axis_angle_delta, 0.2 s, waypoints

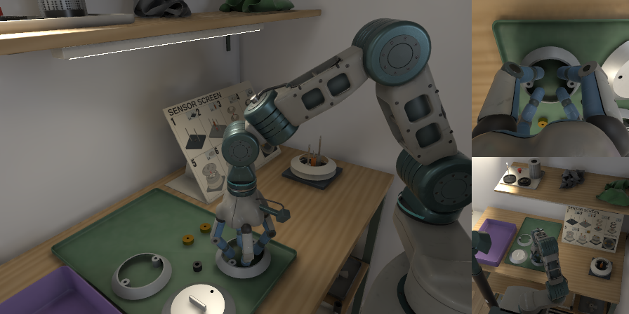R 439 68 32, -1 0 -100, 71 71 0, 37, tips 0 -28 158, 29 0 157, 0 28 157, -29 0 157. Base. Camera 119 498 532, 55 -71 -45, -80 -60 -3

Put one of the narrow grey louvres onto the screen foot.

position: 0.0 0.0 0.0; gripper: 6.1; thumb: 0.0 -1.3 0.0; index: 1.3 0.0 0.0; middle: 0.0 1.3 0.0; ring: -1.3 0.0 0.0
base: 0.0 0.0 0.0
